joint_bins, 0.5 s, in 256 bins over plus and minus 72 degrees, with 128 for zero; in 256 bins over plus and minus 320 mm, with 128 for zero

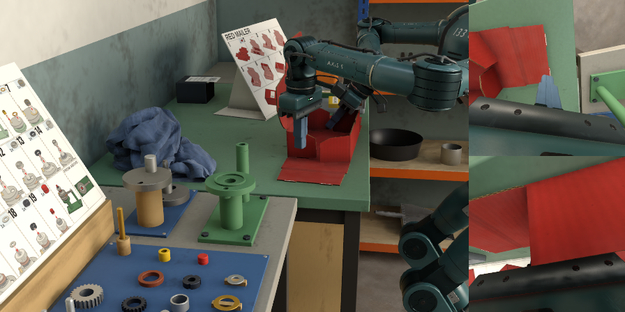R joints 88 25 -102 123 -134 89 -74, 435 -53 26, 59 -3 -81, 5 100 0, 2. L joints 96 62 -89 95 95 -94 10, 472 339 99, 1 -3 -100, 40 91 -3, 0. Torso joints 284. Base. Camera 309 1572 523, 23 -91 -34, -97 -24 -3

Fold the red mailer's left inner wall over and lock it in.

128 128 128 128 128 128 128 1 117 135 124 134 119 139 159 0 128 128 128 128
